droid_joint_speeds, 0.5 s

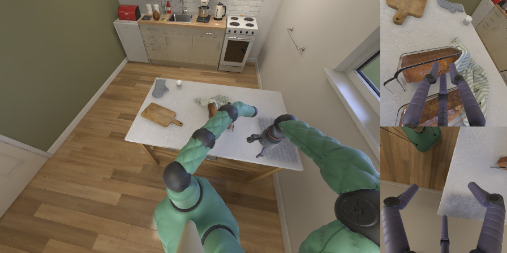R joints -32 33 14 88 -20 57 45, 490 76 311, 0 0 -100, 0 100 0, 102. L joints 12 72 1 53 -79 86 4, 627 484 161, -26 82 -51, 46 56 68, 25. Torso joints 416. Camera 17 60 974, 30 45 -84, 82 -57 0

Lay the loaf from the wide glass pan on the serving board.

[0.00, 0.00, 0.00, 0.00, 0.00, 0.00, 0.00, 0.00, 0.00, 0.02, 0.00, -0.02, -0.01, 0.01, -0.01, 0.76, 0.000]
